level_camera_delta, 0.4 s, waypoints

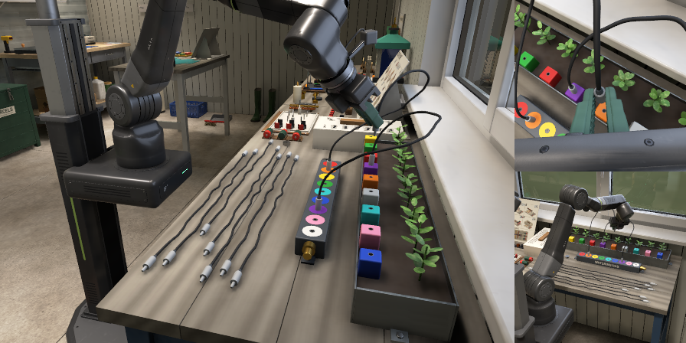R 237 210 758, 65 72 26, 37 0 -93, 11. Base. Camera 1278, 0 39 92, 100 1 0

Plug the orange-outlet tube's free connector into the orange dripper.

R502577501500502499489 B500500500
